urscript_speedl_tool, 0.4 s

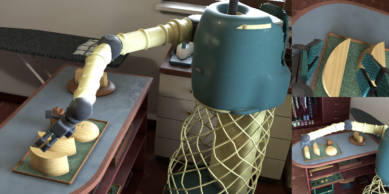R -342 951 1284, -62 76 18, 28 0 96, 73. Base. Camera 1917, 3 50 87, 100 -5 0

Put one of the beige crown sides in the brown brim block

speedl(in_tool([-0.050, -0.004, 0.114, -0.01, -0.02, 0.02]), a=5)
rq_move(89)
set_base([0.000, 0.000, 0.000])
